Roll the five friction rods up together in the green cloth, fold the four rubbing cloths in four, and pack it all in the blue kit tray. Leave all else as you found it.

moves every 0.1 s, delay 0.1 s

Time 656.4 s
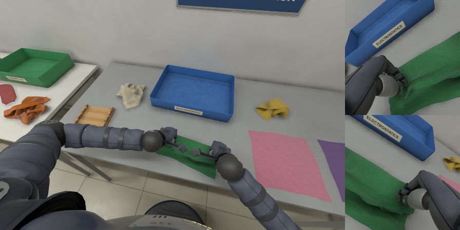C552 R543654309489599504535500594000t513547624i521551626m503547626r488547622l472549610e592627225 L501654324512599496466500406000t513454623i517446626m504450624r488453622l473451610e406596302 E510552

R502501504 L502502504
R502501505 L502502505
R501501505 L502502505
R501502504 L501502504
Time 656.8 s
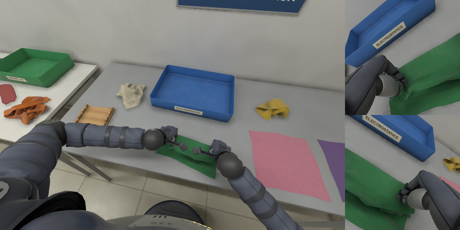C552 R544654311489599504535500594000t513547624i521551626m503547626r488547622l472549610e592627226 L502654326511599496466500406000t513454623i517447626m504450624r488453622l473451610e407595302 E510552

R501502504 L501503504
R502501504 L501503504
R502501505 L501502504
R502501505 L501503505t505476488
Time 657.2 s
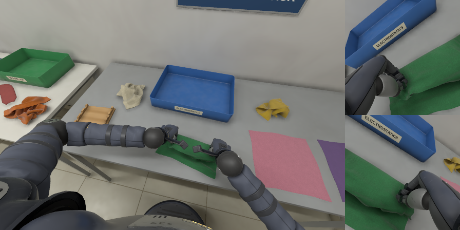C552 R544654313489599504535500594000t513546624i521551626m503547625r488547622l472549610e592627228 L503654328512599496466500406000t513454623i517447626m504450625r488453622l473451610e408595303 E510552

R502502505 L502503505
R502502505 L501502504
R502502504 L501502504
R501502504 L501503505
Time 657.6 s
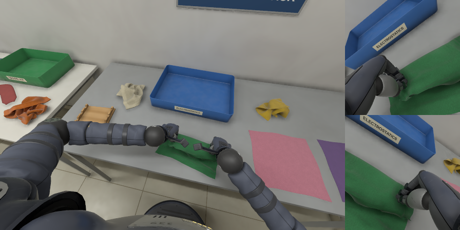C552 R545654315489599504535500594000t513546624i521551626m503546625r488547622l472549610e592627229 L503654330512599496466500406000t513454623i517447626m504450624r488453622l473451610e409595304 E510552

R501502505 L502503505
R502502505 L502502505
hold
hold
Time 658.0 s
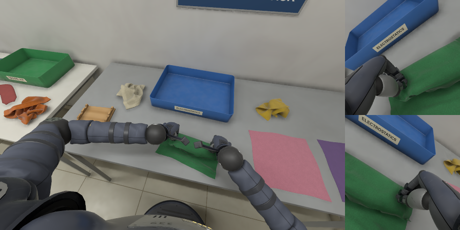C552 R546654316489599504534500594000t513547624i521551626m503546625r488547622l472549610e592627230 L504654331512599496466500406000t513454623i517447626m504451624r488453622l473451610e409595304 E510552

hold
hold
hold
hold
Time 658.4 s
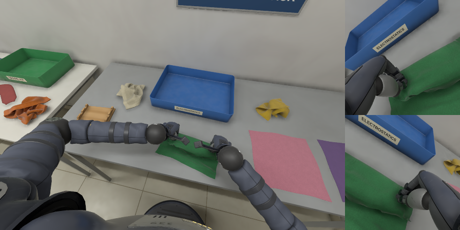C552 R546654316489599504534500594000t513547624i521551626m503546625r488547622l472549610e592627230 L504654331512599496466500406000t513454623i517446626m504450624r488453622l473451610e409595304 E510552

hold
hold
hold
hold
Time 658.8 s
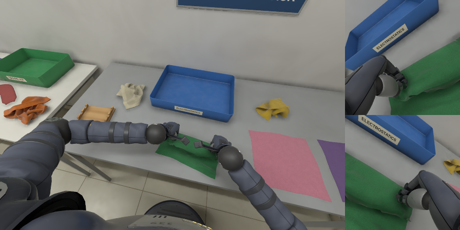C552 R546654316489599504534500594000t513547624i521551626m503546625r488547622l472549610e592627230 L504654331512599496466500406000t513454623i517446626m504450624r488453622l473451610e409595304 E510552

hold
hold
hold
hold
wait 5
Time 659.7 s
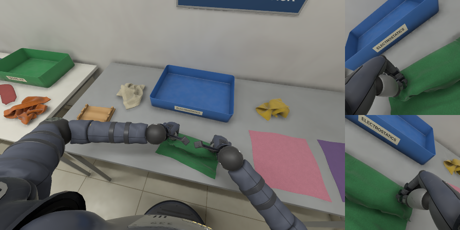C552 R546654317489599504534500594000t513547624i521551626m503546625r488547622l472549610e592627230 L504654331512599496466500406000t513454623i517446626m504451624r488453622l473451610e409595304 E510552

hold
hold
hold
hold
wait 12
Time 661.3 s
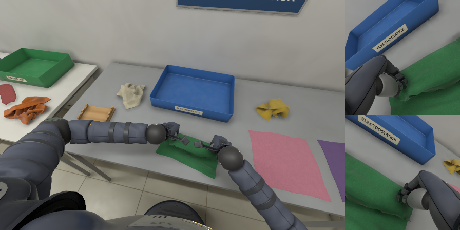C552 R546654316489599504534500594000t513547624i521551626m503546625r488547622l472549610e592627230 L504654331512599496466500406000t513454623i517446626m504450624r488453622l473451610e409595304 E510552

hold
hold
hold
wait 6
R500497499501500500500 L500498500
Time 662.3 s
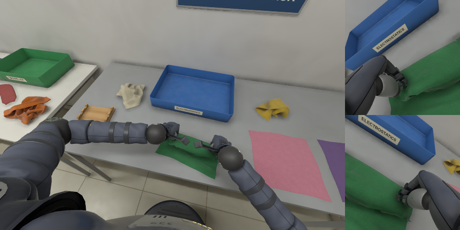C552 R546654316489599504534500594000t513547624i521551626m503546625r488547622l472549610e592627230 L504654331512599496466500406000t513454623i517446626m504451624r488453622l473451610e409595304 E510552

R499493498502500500500 L499493498501501499500
R497491493503500500500 L497491494503501499500
R495493486504500499500 L495492489504500499500
R494496482 L494496484503500499500
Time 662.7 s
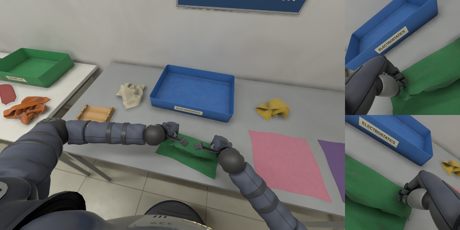C552 R545651313490599509534495594000t513547624i521551626m503546625r488547622l472549610e592627226 L503651328512599499465504406000t513454623i517446626m504450625r488453622l473451610e407595302 E510552

R493499481502500499500t502497500i500499499m501504500r500504500l500503500 L493499483503500499500t505477489r500498500l500499500
R492501481502500499500t502496500l500504500 L493501483502500499500t505477488r500500499l500500499
R493503482502500500500t501496499i500499499r500503500 L494502484502500499500r500501500
R496509487502500500500t500502498i500496499m500501500 L496509488r500501500e496503494
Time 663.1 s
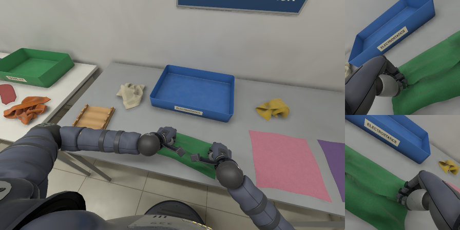C552 R542651305491599512534492594000t515543624i522553626m504549625r488551621l472552609e592627219 L500651321514599503465508407000t513453623i517446626m504450625r488453621l473451609e404597298 E510552

R498515492 L498515493l500500501
R499515497t500504499 L499515497
R500510500 L500510498
R500505500 L500505500
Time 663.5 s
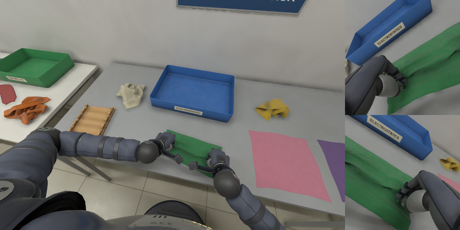C552 R541657303491599513534491593000t514544624i522552626m504550625r488551621l472553610e592626216 L499657319514599503465508407000t513453623i517446626m504450625r488453621l473451610e403599297 E510552

Rt501510497i499491497m500495499r500496500l500496500
Rt502521493i498486495m501492498
Rt504530487i497481491m501490496
hold
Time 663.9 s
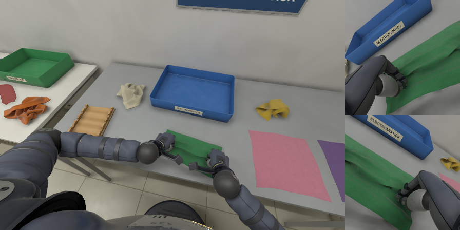C552 R541657303491599513534491593000t513547624i522550626m503548626r487547622l472549610e592626216 L499657320514599503465508407000t513453623i517446626m504450625r488453621l473451610e403599297 E510552

Rm502491495
L500501500
L500502500
L500503500
